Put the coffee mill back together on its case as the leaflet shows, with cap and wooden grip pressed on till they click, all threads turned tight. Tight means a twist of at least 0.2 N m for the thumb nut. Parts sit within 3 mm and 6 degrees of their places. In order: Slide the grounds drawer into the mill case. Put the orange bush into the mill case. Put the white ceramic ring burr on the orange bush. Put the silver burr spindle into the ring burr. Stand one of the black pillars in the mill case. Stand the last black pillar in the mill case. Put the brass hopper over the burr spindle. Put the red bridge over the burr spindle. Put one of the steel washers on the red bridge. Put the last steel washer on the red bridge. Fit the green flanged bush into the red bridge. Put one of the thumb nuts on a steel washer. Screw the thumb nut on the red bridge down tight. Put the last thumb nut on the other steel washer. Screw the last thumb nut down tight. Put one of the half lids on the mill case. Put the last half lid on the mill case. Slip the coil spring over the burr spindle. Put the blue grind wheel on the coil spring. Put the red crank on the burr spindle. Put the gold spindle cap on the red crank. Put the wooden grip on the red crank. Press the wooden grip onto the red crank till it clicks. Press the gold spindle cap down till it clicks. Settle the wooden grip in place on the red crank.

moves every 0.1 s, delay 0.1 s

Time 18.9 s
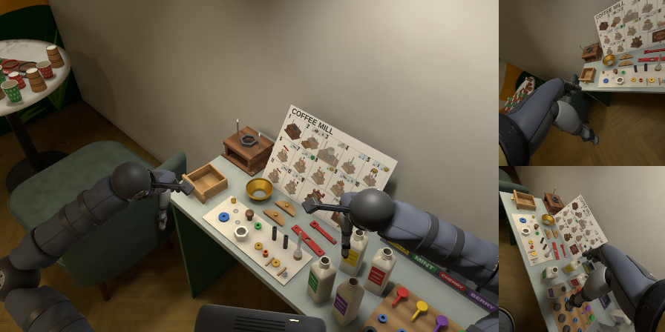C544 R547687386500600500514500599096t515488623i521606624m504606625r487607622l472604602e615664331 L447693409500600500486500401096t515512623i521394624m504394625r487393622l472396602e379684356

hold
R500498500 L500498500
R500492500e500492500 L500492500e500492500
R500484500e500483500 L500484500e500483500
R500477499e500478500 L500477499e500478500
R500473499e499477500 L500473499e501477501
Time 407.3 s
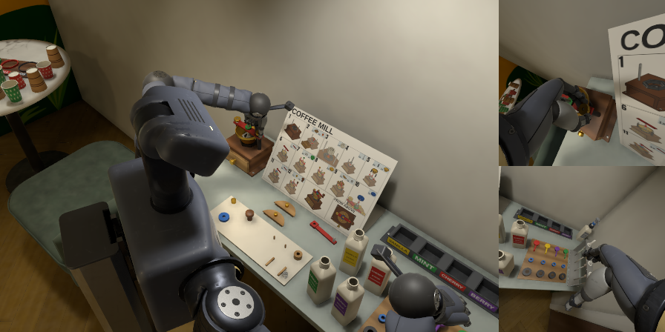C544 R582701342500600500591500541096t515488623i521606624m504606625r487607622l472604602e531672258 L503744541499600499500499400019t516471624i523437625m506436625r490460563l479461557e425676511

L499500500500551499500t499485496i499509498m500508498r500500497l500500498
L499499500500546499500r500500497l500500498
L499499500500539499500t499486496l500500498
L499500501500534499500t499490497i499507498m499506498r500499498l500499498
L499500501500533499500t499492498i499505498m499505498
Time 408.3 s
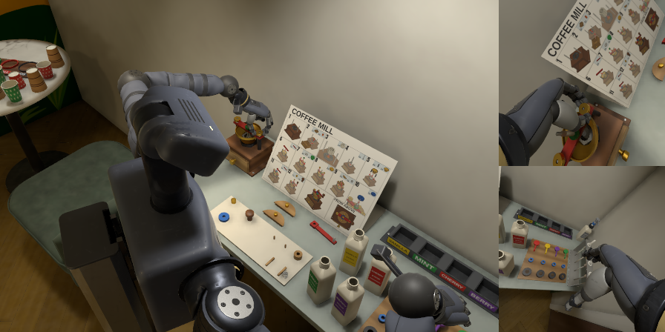C544 R582701342500600500591500541096t515488623i521606624m504606625r487607622l472604602e531672258 L503744541499600500401499490020t516470624i524436626m506436625r490459557l478459552e411673508

L499500502499542499500i500504499r500500501l500500502e529506509
L499500502500548500500
L500500502500552500500t498495499i499506499m500505499
L500500501499553500500t499494499i499507498m500505498r500500499l501500499e557509506
L500500501499554500500
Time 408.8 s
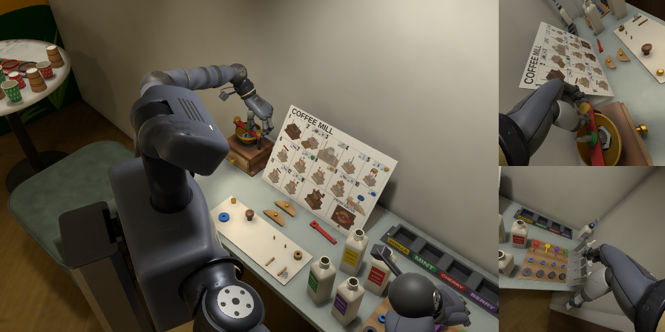C544 R582701342500600500591500541096t515488623i521606624m504606625r487607622l472604602e531672258 L503744542500600500424500565019t515470624i524435626m506436625r490458559l478459553e429677512

L499500501500554500500t500496499i499505498m500503499
L499500500500542501500t500498499m501502499
L499499500500521501500i499504499l500500501
Li499506499m500503499r500500501
Lt499493499i499507499m500504499
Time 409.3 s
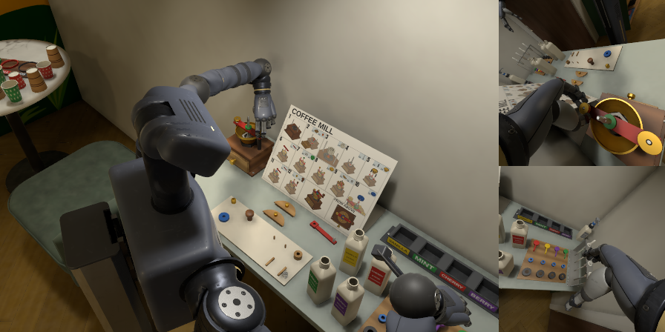C544 R582701342500600500591500541096t515488623i521606624m504606625r487607622l472604602e531673258 L504744541500600500491500600020t516470624i524435625m506436625r490458558l479459552e453680512

Lt499492498i499508498m500505498r500499499l500500499
L499500501t500496499i499504499m500503499r500500499l500500499
Lt500501500i500499500m501500500l501500500
Lt500502500i500498500m500498500l500500501
Lt500503500i500497500m500497500
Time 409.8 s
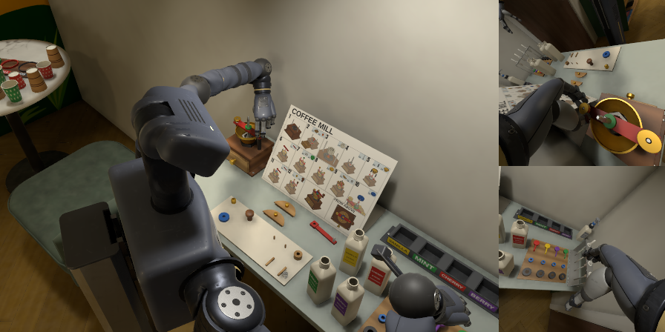C544 R582701342500600500591500541096t515488623i521606624m504606625r487607622l472604602e531673258 L503744542500600499492501600020t515470624i524435626m506436625r490458558l478459552e454680512

Lt500503500
Lt500501500
hold
hold
L500500500500496500500
L500500500500488500500m500500499
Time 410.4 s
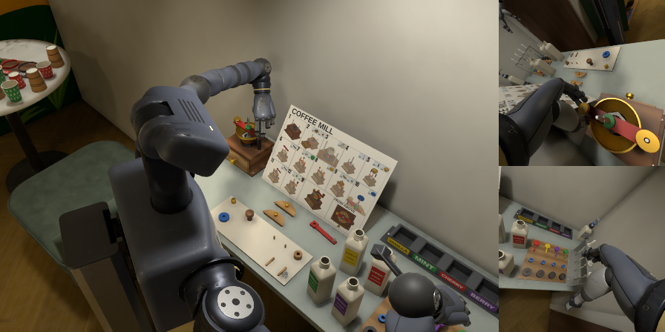C544 R582701342500600500591500541096t515488623i521606624m504606625r487607622l472604602e531673258 L503744542500600500491500600026t515473624i524432626m506432626r490458558l478459553e454680512

L499500500500475500500e473494504
L499500500500460500500t500501500i500499500m500499500r500500502l501500501
L499500499500451500500r500501504l501501502
L499500499500447500500l501501502
L500499499500447499500t500501500r500501504l501502503
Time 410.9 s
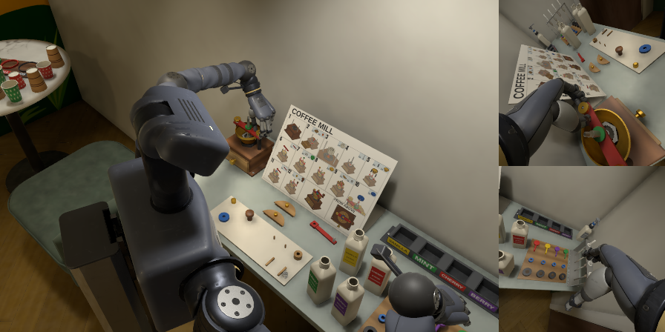C544 R582701342500600500591500541096t515488623i521606624m504606625r487607622l472604602e531672258 L503745542499600500434499575027t515473624i524431626m506432625r490459560l478460555e437678513

L500499499500448499500r500501503
L500499499500452499500r500501503l500501502
L500499499500458499500r500500502l500500502
L500499499500464500500r500500502
L500500499500466500500
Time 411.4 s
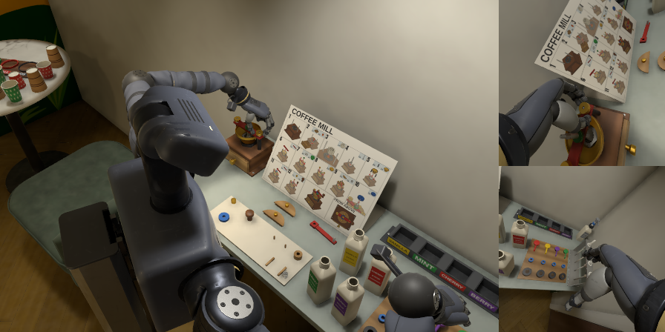C544 R582701342500600500591500541096t515488623i521606624m504606625r487607622l472604602e531672258 L503744542499600499400499499028t515474624i524431626m506432625r490460565l479461558e414674509

L501500499500467500500l500500501
L501499499500468500500
L501499500500470500500
L501499501500480499500
hold
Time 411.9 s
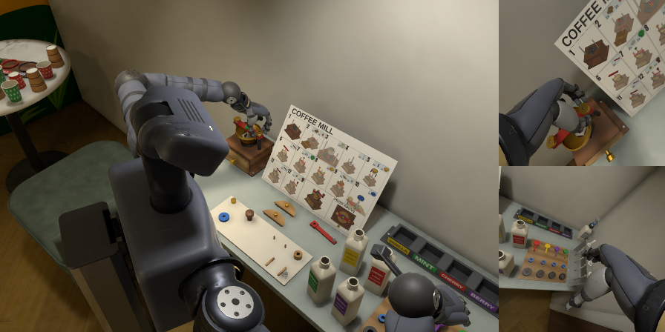C544 R582701342500600500591500541096t515488623i521606624m504606625r487607622l472604602e531672258 L503744541500600499416499445028t515474624i524431626m506432625r490460566l478461559e409672507

hold
hold
Lt500496500i500507499m500505500
hold
Li500506500m500505500
Lt500502500i499500500m500505500
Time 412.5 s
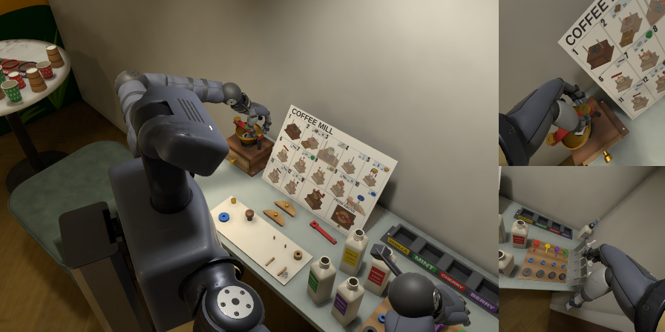C544 R582701342500600500591500541096t515488623i521606624m504606625r487607622l472604602e531672258 L503744542500600499418499443022t515472624i524436625m506435625r490460566l478461559e409672507

Lt501500500i499501500m500501500
Lt501486496i499507497m500506497r500500499l501500499
Lt502475492i498513496m500511495r500500497l501500497
Lt502475491m500511494
L500500499501504500500i498513496m499511495r500500497l501500497
L500500500501512500500r500500497l501499497
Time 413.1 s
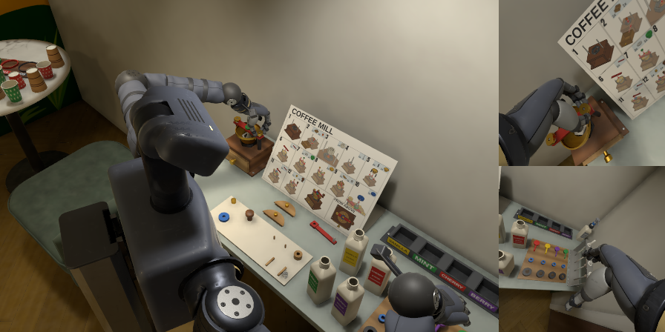C544 R582701342500600500591500541096t515488623i521606624m504606625r487607622l472604602e531672258 L503744542500600499418500443017t515470624i524437625m507438625r490460563l479461557e409672507

L500500500500518500500
L500500500500520500500t502475491i498514495m500512495r500500497l500500498
L500500500500520500500r500500497l500500498
L500500500500520500500i497515495
L500500500500520500500t501471488i497516494m500513494r500499498l500499498
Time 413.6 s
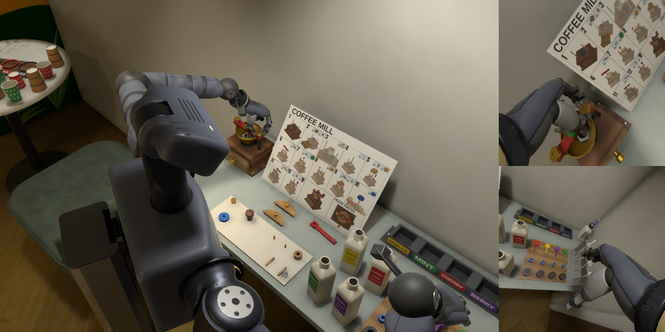C544 R582701342500600500591500541096t515488623i521606624m504606625r487607622l472604602e531672258 L503744542500600499404500473017t517470624i524437625m506439625r491460559l479461553e409672507

L499500500500520500500t501468486i497518493m500514493
L499500500500520500500t501467485i497519492l500499499
L499500499500521500500r499499499l500499499
L499500499500516500500
L500500499500508500500
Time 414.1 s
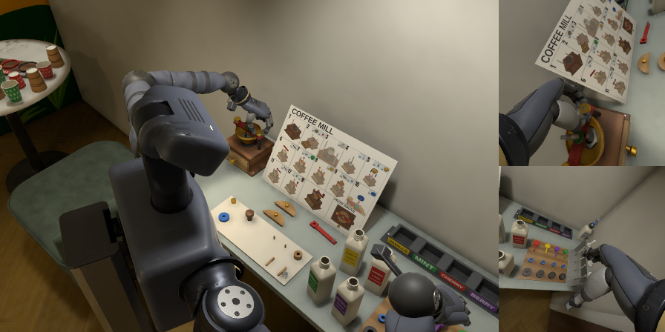C544 R582701342500600500591500541096t515488623i521606624m504606625r487607622l472604602e531672258 L503744542500600499400500508016t518469624i523437625m506439624r490459557l479459551e413674508

Lt499468486r500498499l500499500
hold
hold
L499500499500504500500
L499499499500507500500t497467486
L499500499500509500500
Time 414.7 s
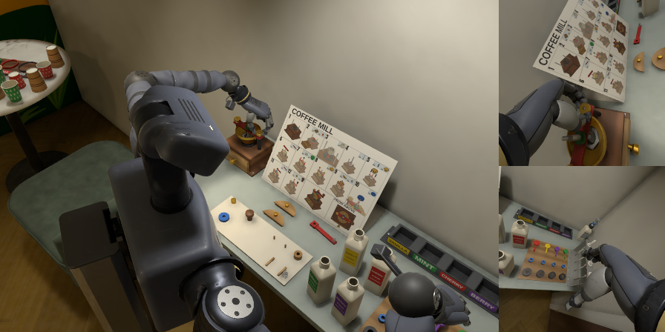C544 R582701342500600500591500541096t515488623i521606624m504606625r487607622l472604602e531672258 L503744542500600499401500514017t518469624i523437625m506439624r490457556l478458551e415674509

L499500499500508500500
L499499499500505500500
hold
hold
Lt497475490i498515495m500510496
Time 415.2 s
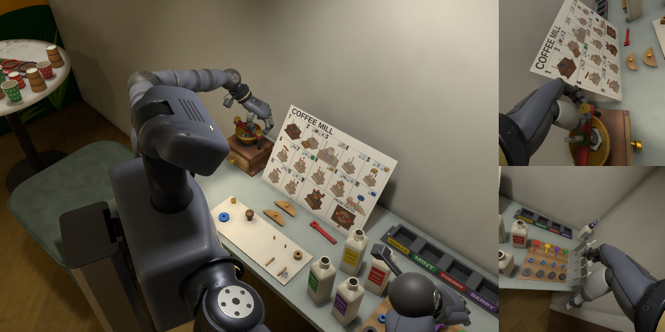C544 R582701342500600500591500541096t515488623i521606624m504606625r487607622l472604602e531672258 L503744542500600499403500524018t518470624i523436625m506438625r490457556l478458551e417675510

Lt499491498i500505499m500504499
Lt500501500i500499500m500499500
L499500499t500502500i500498500m500498500
Lt500503500i499497500m500497500
Lt499504500i500496500m500496500
Lt498505500i500495500m500494500r500502504l501502502
Li501498500m500494500r500501503l500501503
Lt498502500m500497500r500502507l501502506
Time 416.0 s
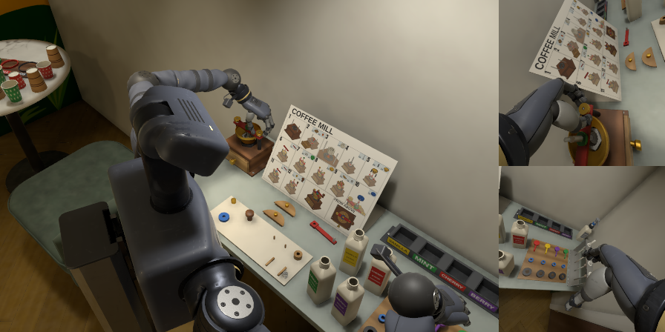C544 R582701342500600500591500541096t515488623i521606624m504606625r487607622l472604602e531672258 L503744541500600499403500524028t517475624i523431626m506433625r490458557l478458551e417675510

Ll500501503
Lt499500500r500500504l501502503
Lr500500502l500501503
Lr500500502
hold
Lr500500502
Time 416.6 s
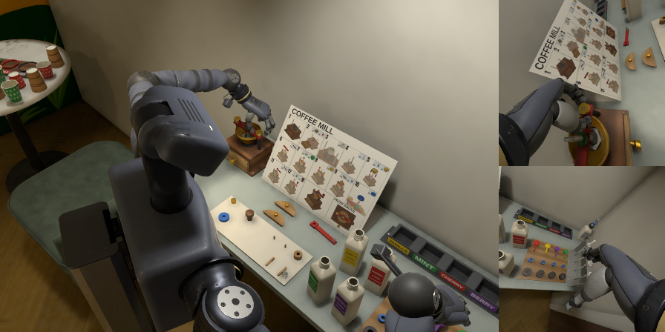C544 R582701342500600500591500541096t515488623i521606624m504606625r487607622l472604602e531672258 L503744541500600499403500524032t515477624i524431626m506430625r490459565l478461559e417675510

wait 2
Lt500496500i500506500m500505500
hold
Lt500496500i500506500m500505500
Lt500496500i500502499m500505500
Lm500505500
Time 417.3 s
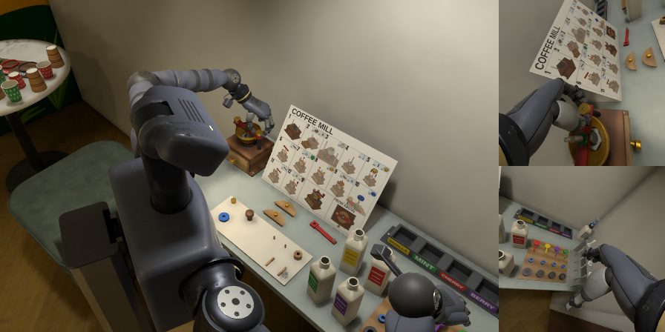C544 R582701342500600500591500541096t515488623i521606624m504606625r487607622l472604602e531672258 L503744541500600499403500524023t515473624i524435626m506435625r490459566l478461559e417675510

Lt500501500i499502500m501500500
Lt501488497i498509498m500506497r500500498
Lt502477492i498514496m500511495r500500497l501499497
L499500500500505500500t502479493i498513496
L499500501501512500500t502477492i498514495m499511495r500500497
L500500501501518500500m499512495r500500497l501500498
